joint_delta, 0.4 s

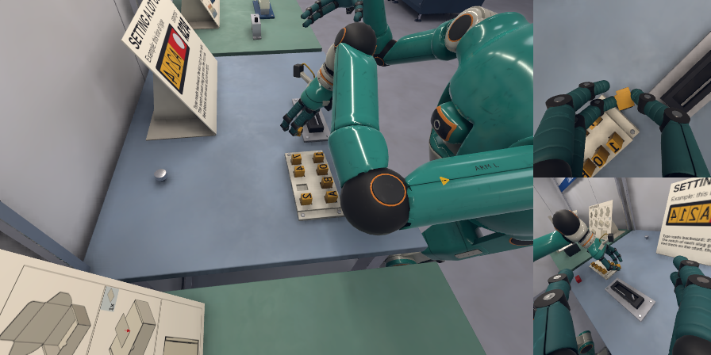R joints 45 53 32 124 -72 78 -93, 454 -217 230, 41 88 -23, 85 -46 -23, 126, tips 0 -75 146, 12 74 147, -12 74 147. L joints 103 46 -54 114 -112 100 -42, 513 33 64, 39 -8 -92, -57 -81 -17, 21, tips 0 20 147, 12 -24 147, -12 -13 146. Torso joints 381. Base. Camera 514 565 495, 9 -63 -77, -99 -14 0

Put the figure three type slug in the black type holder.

R500500501500501500500500 L538506485509535493510485t500493498i500499500m500512495 B500500500
